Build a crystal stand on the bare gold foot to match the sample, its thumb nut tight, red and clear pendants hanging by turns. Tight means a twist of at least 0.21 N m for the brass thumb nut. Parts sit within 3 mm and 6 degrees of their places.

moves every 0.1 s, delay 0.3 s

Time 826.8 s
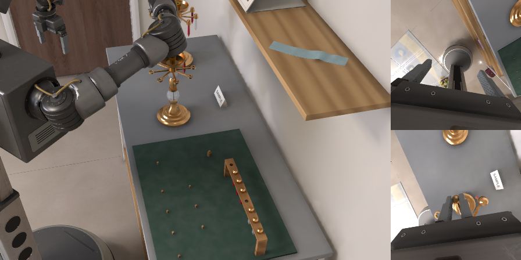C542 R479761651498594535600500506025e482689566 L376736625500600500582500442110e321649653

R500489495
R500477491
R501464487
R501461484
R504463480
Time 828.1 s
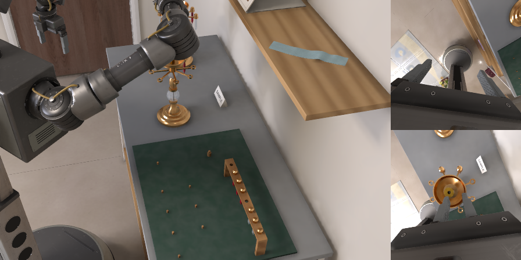C542 R489741623501595532600500498030e490674543 L376736625500600500582500442110e321649653

R529525447497506501500
R529528447497506501500
R528528448497506500503
R528530448496506500500e506518460
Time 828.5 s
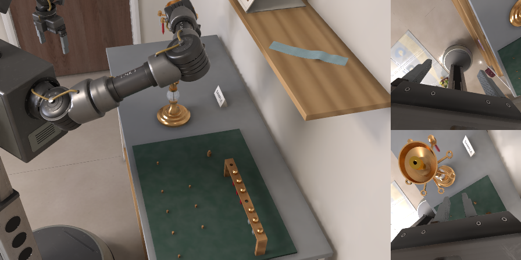C542 R500748600504596529599500489030e497678522 L376736625500600500582500442110e321649653

R528530449496506501500
R528529450496506501500
R528529448495506501500
R528529448496505500500
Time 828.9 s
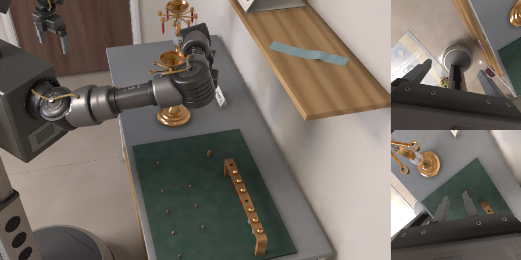C542 R511760579505597524598500480033e501687504 L376736625500600500582500442110e321649653

R528529447497503500500
R528528448498502500500
R528528448
R527527451499501500500
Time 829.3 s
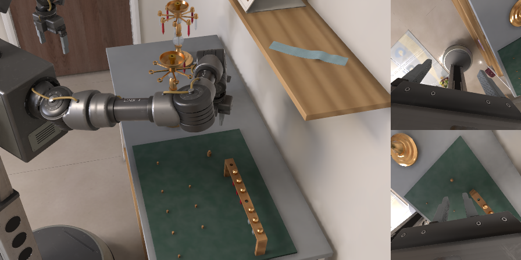C542 R522772558505598519596500473033e501695490 L376736625500600500582500442110e321649653

R525525454
R520521463
R514515474
R508507486
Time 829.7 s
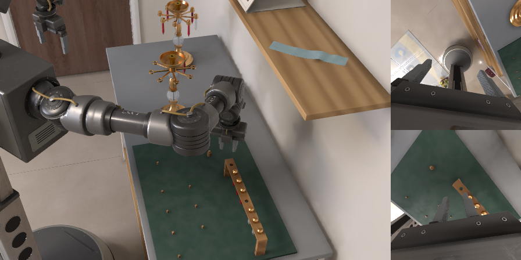C542 R533783538505598517596500472033e499704477 L376736625500600500582500442110e321649653

hold
hold
hold
hold
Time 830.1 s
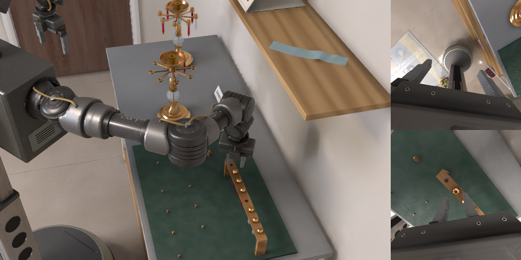C542 R538788528505598517596500471033e497708471 L376736625500600500582500442110e321649653

hold
R500510502
R500520504
R501524505
R501521504
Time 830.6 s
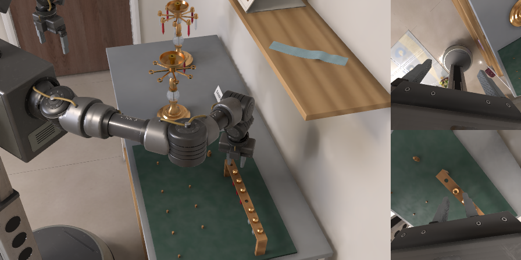C542 R538788528505598517596500471033e497708471 L376736625500600500582500442110e321649653

R501518503
R500514502
R500509501
R500503501
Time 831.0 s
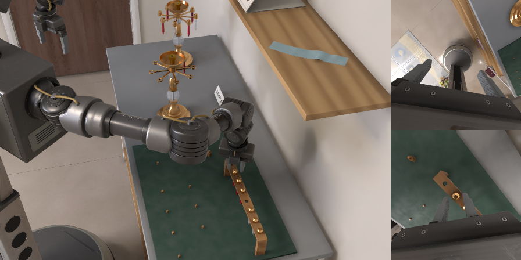C542 R538797530505598517596500471033e498709474 L376736625500600500582500442110e321649653

hold
hold
R500500500500500500467
hold
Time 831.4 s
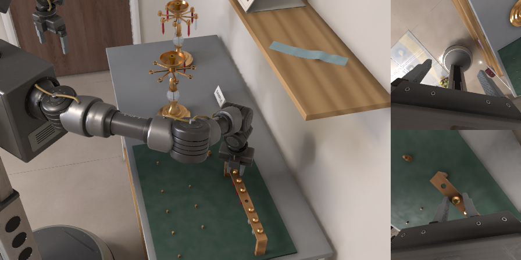C542 R539801530505598517596500471033e498710475 L376736625500600500582500442110e321649653

hold
hold
hold
hold
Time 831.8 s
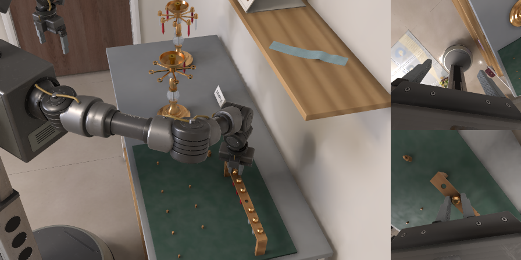C542 R539801531505598517596500471018e499710475 L376736625500600500582500442110e321649653

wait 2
R499487500
R499474500
R500462500
R499457500
R498457503
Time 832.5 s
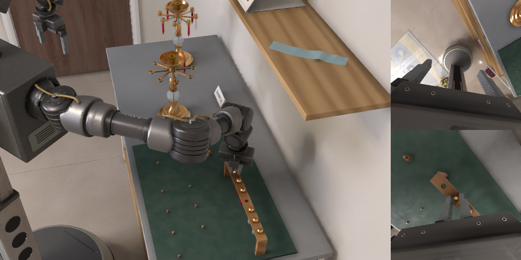C542 R539799530505598517596500471017e498710475 L376736625500600500582500442110e321649653

R495461507499498500500
R487464516499495500500
R477464526500492501500
R469466535500490501500e503477516
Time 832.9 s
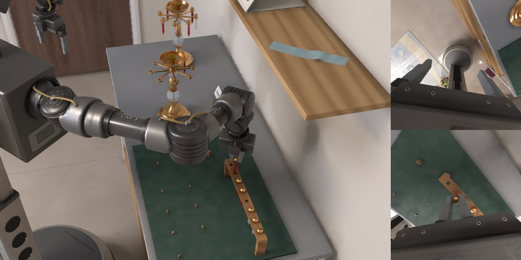C542 R538783531505598517596500471017e497707472 L376736625500600500582500442110e321649653

R463468540500488500500e503471521
R461470544500487500500e502467525
R459473545500486501500e502470529
R459476546500486501500e500467532
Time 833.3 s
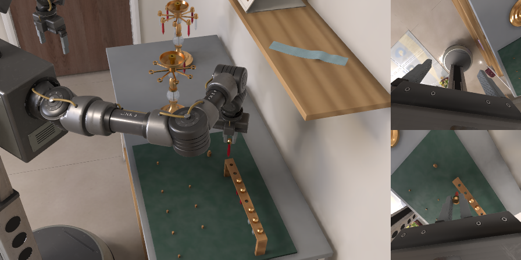C542 R531769540503598517598500481017e498701476 L376736625500600500582500442110e321649653

R459477545500486501500e499469535
R459477546500487501500e497469538
R458477546501487501500e495473540
R458477547501487500500
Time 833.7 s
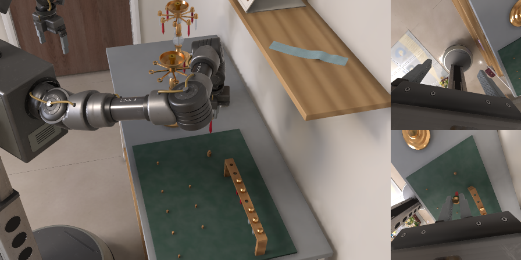C542 R515758558501598517600500499017e499688487 L376736625500600500582500442110e321649653

R458478546500487500500
R459479546500488501500
R459479547500489501500
R460480547501491500500e483478546
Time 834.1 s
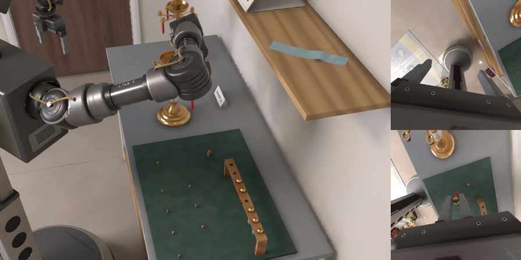C542 R499749576498598517598499517017e498677503 L376736625500600500582500442110e321649653

R460482548501492500500e480480547
R460487550501492500500e478485550
R462493552500490501500e476491553
R467499555500489501500e473495555
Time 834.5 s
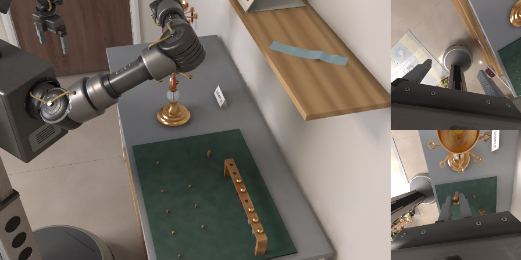C542 R483740595495599516595500532017e493668523 L376736625500600500582500442110e321649653

R473504558501489500500
R483508558501491500500
R493510555501493500500
R501509546
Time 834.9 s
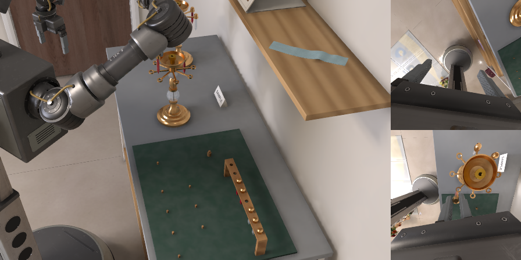C542 R468737616492599515590501544017e483663544 L376736625500600500582500442110e321649653

R504507533501498499500
R504504517
hold
hold
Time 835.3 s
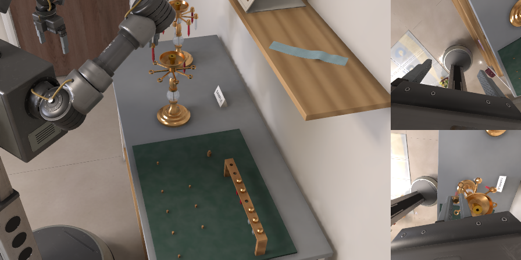C542 R464740638490598514585501553017e471666565 L376736625500600500582500442110e321649653

hold
hold
hold
hold
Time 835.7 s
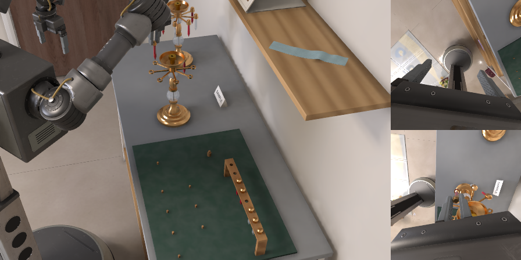C542 R465741642491598515584500554017e469668569 L376736625500600500582500442110e321649653

hold
hold
R500506499
R499512499
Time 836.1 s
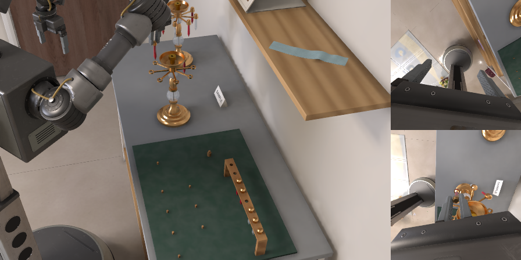C542 R465741643491598515584500554017e469668569 L376736625500600500582500442110e321649653

R499517500
R500518500
R500522500
R500526499
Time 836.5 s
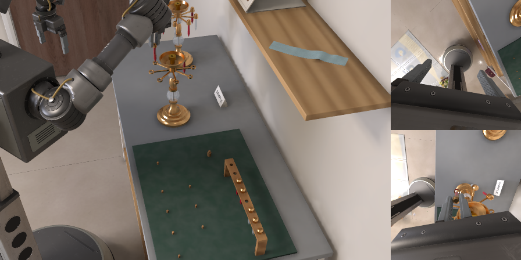C542 R465744642491598515584500554017e470669569 L376736625500600500582500442110e321649653

R500527499
R500527499
R500521500
R500515500
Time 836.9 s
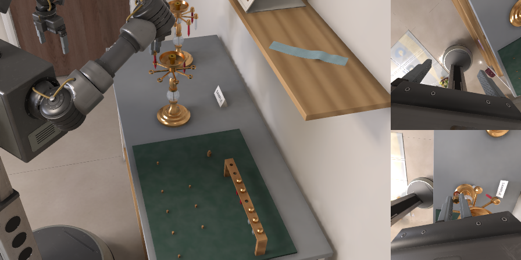C542 R465754642491598515584500554017e472674570 L376736625500600500582500442110e321649653

R500507500
hold
hold
R500502500
